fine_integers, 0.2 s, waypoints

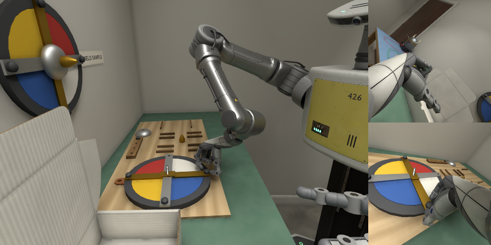R 509 -133 41, 23 8 -97, 47 -88 4, 17, tips 16 27 122, 18 74 124, 7 47 78, -11 44 70. L 538 298 249, 81 -59 2, -58 -81 -9, 104, tips 9 10 133, 25 -112 135, 6 -113 135, -11 -113 131. Base. Camera 747 447 452, -26 -90 -34, -96 29 -4
50867,-13319,4082,-30015,-7576,-3811,1708,1584,2716,12210,1765,7422,12374,704,4667,7844,-1061,4374,6991,53795,29787,24907,18375,-6893,19380,10370,877,987,13310,2492,-11247,13484,647,-11255,13531,-1140,-11324,13129,0,0,0

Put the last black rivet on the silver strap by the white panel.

52203,-15812,10082,-30074,-7704,-3901,1745,1564,2704,12207,1761,7430,12370,705,4688,7966,-1064,4352,7085,53766,29756,24917,18371,-6908,19393,10370,877,986,13311,2492,-11249,13484,647,-11251,13532,-1140,-11323,13129,4,-11,-4
